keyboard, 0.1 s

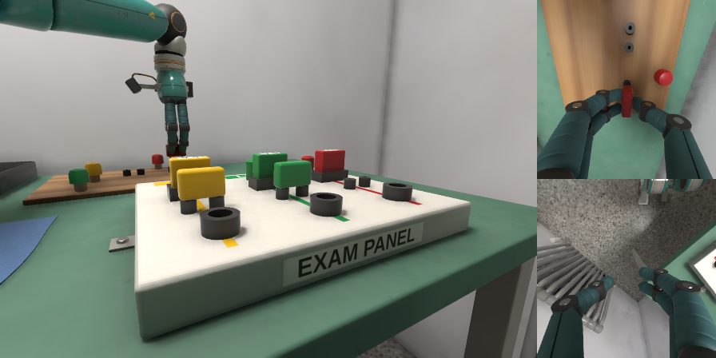R 379 -58 162, -2 100 0, -97 -2 26, 34, tips 0 -26 145, 12 25 146, -12 25 147. L -200 38 545, -1 100 0, -51 0 86, 9, tips 0 14 145, 12 -12 146, -12 -12 147. Base. Head 14 12. Camera 103, 0 20 98, 100 0 0

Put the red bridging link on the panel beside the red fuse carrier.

L> d1 r14 x9
